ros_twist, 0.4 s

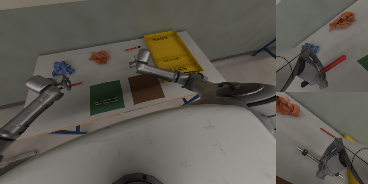R 630 -185 848, 0 0 -100, 99 -10 0, 0, tips 18 42 122, 19 62 123, 7 48 68, -11 46 60. L 593 356 861, 0 0 -100, -100 -1 0, 2, tips 18 -38 122, 19 -64 123, 7 -48 68, -11 -46 61. Base. Camera 114 -19 1462, 41 -14 -90, -31 -95 0

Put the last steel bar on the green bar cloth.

right_twist: {linear: {x: -0.094, y: 0.137, z: 0.023}, angular: {x: 0.00, y: 0.00, z: 0.00}}
right_gripper: {position: 0.000}
right_thumb: {thumb_x: 0.000, thumb_y: 0.000, thumb_z: 0.000}
right_index: {index_x: 0.000, index_y: 0.000, index_z: 0.000}
right_middle: {middle_x: 0.000, middle_y: 0.000, middle_z: 0.000}
right_ring: {ring_x: 0.000, ring_y: 0.000, ring_z: 0.000}
left_twist: {linear: {x: 0.000, y: 0.000, z: 0.000}, angular: {x: 0.00, y: 0.00, z: 0.00}}
left_gripper: {position: 0.000}
left_thumb: {thumb_x: 0.000, thumb_y: 0.000, thumb_z: 0.000}
left_index: {index_x: 0.000, index_y: 0.000, index_z: 0.000}
left_middle: {middle_x: 0.000, middle_y: 0.000, middle_z: 0.000}
left_ring: {ring_x: 0.000, ring_y: 0.000, ring_z: 0.000}
cmd_vel: {linear: {x: 0.000, y: 0.000}, angular: {z: 0.000}}
